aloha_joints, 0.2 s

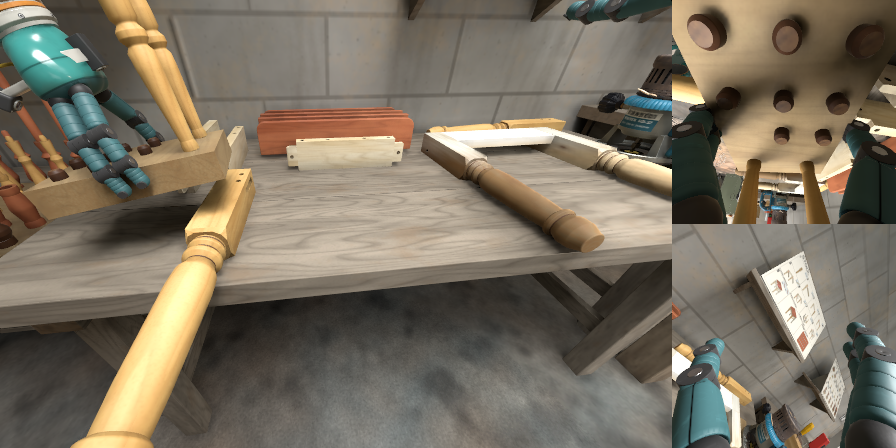R joints 22 29 16 132 -8 -24 60, 547 -353 1026, 94 -3 34, -32 -40 86, 126, tips 0 -75 146, 12 74 147, -12 74 147. L joints 67 71 -37 101 93 -78 -127, 521 237 800, 5 -37 -93, 97 23 -4, 120, tips 0 67 146, 12 -72 147, -12 -70 147. Torso joints 384. Base. Head -3 35. Camera 184 -4 924, 82 -4 -58, -5 -100 0
[1.168, 1.244, -0.645, 1.761, 1.618, -1.361, -2.211, 0.95, 0.000, 0.067, 0.146, 0.012, -0.072, 0.147, -0.012, -0.070, 0.147, 0.377, 0.499, 0.279, 2.310, -0.140, -0.417, 1.045, 1.00, 0.000, -0.075, 0.146, 0.012, 0.074, 0.147, -0.012, 0.074, 0.147, 0.384, 0.000, 0.000, 0.000, -0.047, 0.613]

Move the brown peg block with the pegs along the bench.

[1.057, 1.361, -0.617, 1.810, 1.646, -1.327, -2.343, 0.83, 0.000, 0.031, 0.148, 0.012, -0.049, 0.153, -0.012, -0.040, 0.152, 0.377, 0.498, 0.280, 2.311, -0.141, -0.419, 1.045, 1.00, 0.000, -0.075, 0.146, 0.012, 0.074, 0.147, -0.012, 0.074, 0.147, 0.383, 0.000, 0.000, 0.000, -0.045, 0.614]
